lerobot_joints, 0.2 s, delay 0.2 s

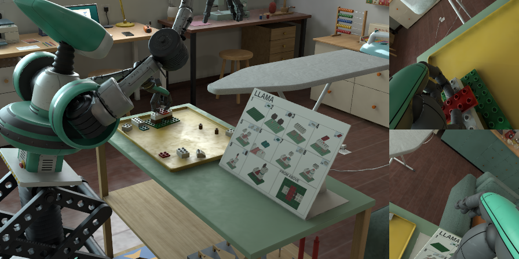R joints 139 17 -67 51 71 -107 35, 600 -131 1265, -1 1 -100, 100 -9 -1, 96, tips 15 -12 123, 21 106 124, 4 106 125, -13 107 122, -28 104 102. L joints 58 55 -41 110 41 -82 48, 584 265 812, -2 2 -100, -99 -16 2, 12, tips 17 -28 106, 17 -66 109, 6 -45 64, -10 -42 57, -22 -41 52. Torso joints 147. Base. Camera -352 -1435 1536, 50 77 -38, 84 -54 0
{"right_j1.pos": 139.1, "right_j2.pos": 16.6, "right_j3.pos": -66.6, "right_j4.pos": 50.7, "right_j5.pos": 70.8, "right_j6.pos": -107.5, "right_j7.pos": 35.0, "right_grip.pos": 100, "right_thumb_x.pos": 15.0, "right_thumb_y.pos": -12.0, "right_thumb_z.pos": 123.1, "right_index_x.pos": 21.1, "right_index_y.pos": 105.6, "right_index_z.pos": 124.2, "right_middle_x.pos": 4.0, "right_middle_y.pos": 106.3, "right_middle_z.pos": 125.3, "right_ring_x.pos": -12.5, "right_ring_y.pos": 106.7, "right_ring_z.pos": 121.6, "right_little_x.pos": -28.1, "right_little_y.pos": 104.4, "right_little_z.pos": 102.2, "left_j1.pos": 58.1, "left_j2.pos": 55.0, "left_j3.pos": -41.0, "left_j4.pos": 110.2, "left_j5.pos": 41.0, "left_j6.pos": -82.3, "left_j7.pos": 48.3, "left_grip.pos": 12, "left_thumb_x.pos": 17.2, "left_thumb_y.pos": -28.5, "left_thumb_z.pos": 106.3, "left_index_x.pos": 17.2, "left_index_y.pos": -65.9, "left_index_z.pos": 108.6, "left_middle_x.pos": 6.4, "left_middle_y.pos": -44.9, "left_middle_z.pos": 63.8, "left_ring_x.pos": -9.7, "left_ring_y.pos": -42.4, "left_ring_z.pos": 56.7, "left_little_x.pos": -22.1, "left_little_y.pos": -41.5, "left_little_z.pos": 51.8, "t1.pos": 146.7, "forward.pos": 0.0, "left.pos": 0.0, "turn_left.pos": 0.0}

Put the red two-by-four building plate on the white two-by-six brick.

{"right_j1.pos": 139.0, "right_j2.pos": 16.7, "right_j3.pos": -66.6, "right_j4.pos": 50.8, "right_j5.pos": 70.8, "right_j6.pos": -107.4, "right_j7.pos": 35.0, "right_grip.pos": 100, "right_thumb_x.pos": 14.9, "right_thumb_y.pos": -12.0, "right_thumb_z.pos": 123.1, "right_index_x.pos": 21.1, "right_index_y.pos": 105.6, "right_index_z.pos": 124.3, "right_middle_x.pos": 3.9, "right_middle_y.pos": 106.3, "right_middle_z.pos": 125.3, "right_ring_x.pos": -12.6, "right_ring_y.pos": 106.7, "right_ring_z.pos": 121.6, "right_little_x.pos": -28.2, "right_little_y.pos": 104.3, "right_little_z.pos": 102.2, "left_j1.pos": 59.8, "left_j2.pos": 53.9, "left_j3.pos": -40.8, "left_j4.pos": 110.1, "left_j5.pos": 41.4, "left_j6.pos": -84.4, "left_j7.pos": 48.0, "left_grip.pos": 14, "left_thumb_x.pos": 17.2, "left_thumb_y.pos": -27.5, "left_thumb_z.pos": 106.2, "left_index_x.pos": 17.3, "left_index_y.pos": -66.8, "left_index_z.pos": 108.5, "left_middle_x.pos": 6.4, "left_middle_y.pos": -43.9, "left_middle_z.pos": 68.1, "left_ring_x.pos": -9.6, "left_ring_y.pos": -42.1, "left_ring_z.pos": 58.0, "left_little_x.pos": -21.3, "left_little_y.pos": -39.5, "left_little_z.pos": 53.1, "t1.pos": 146.7, "forward.pos": 0.1, "left.pos": -0.1, "turn_left.pos": 0.0}
